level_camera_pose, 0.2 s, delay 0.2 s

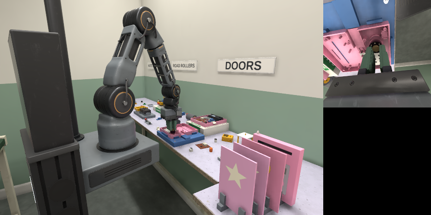R 43 320 891, 0 100 0, -88 0 -47, 13. Base. Camera 385, -1 23 97, 100 2 0
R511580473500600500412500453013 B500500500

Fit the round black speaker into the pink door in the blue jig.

R511583473500600500412500453007
